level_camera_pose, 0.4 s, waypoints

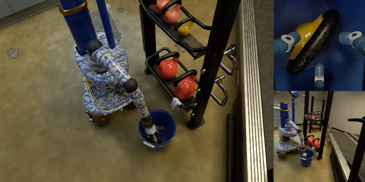R -29 1675 659, 20 95 -23, -64 -5 -76, 68, tips 0 -42 147, 36 21 147, -36 21 146. Camera 1804, -8 83 55, 100 10 0
R493919415520595477436495424068t500500500i500500500m500500500

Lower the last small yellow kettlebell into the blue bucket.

R493882417519595477436495424068t500499500i499500500
